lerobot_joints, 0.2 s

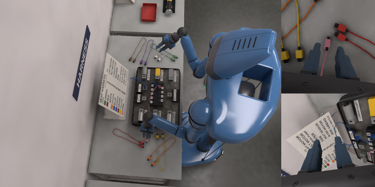R joints 37 7 129 45 -107 -106, 480 -327 353, 63 37 -68, -76 8 -65, 28. L joints -5 -8 106 -21 -103 -81, 370 274 96, -6 36 -93, 99 15 -1, 32. Torso joints 845. Base. Camera 172 713 1986, 18 -36 -91, -94 -34 -4
{"right_j1.pos": 37.4, "right_j2.pos": 6.8, "right_j3.pos": 128.8, "right_j4.pos": 45.3, "right_j5.pos": -107.5, "right_j6.pos": -105.8, "right_grip.pos": 30, "left_j1.pos": -4.7, "left_j2.pos": -7.9, "left_j3.pos": 106.3, "left_j4.pos": -21.3, "left_j5.pos": -103.3, "left_j6.pos": -80.8, "left_grip.pos": 34, "t1.pos": 844.6, "forward.pos": 0.0, "left.pos": 0.0, "turn_left.pos": 0.0}

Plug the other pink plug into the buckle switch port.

{"right_j1.pos": 37.3, "right_j2.pos": 6.8, "right_j3.pos": 128.7, "right_j4.pos": 45.2, "right_j5.pos": -107.4, "right_j6.pos": -105.8, "right_grip.pos": 30, "left_j1.pos": -4.8, "left_j2.pos": -7.8, "left_j3.pos": 106.3, "left_j4.pos": -21.5, "left_j5.pos": -103.4, "left_j6.pos": -80.8, "left_grip.pos": 34, "t1.pos": 844.6, "forward.pos": 0.0, "left.pos": 0.0, "turn_left.pos": 0.0}
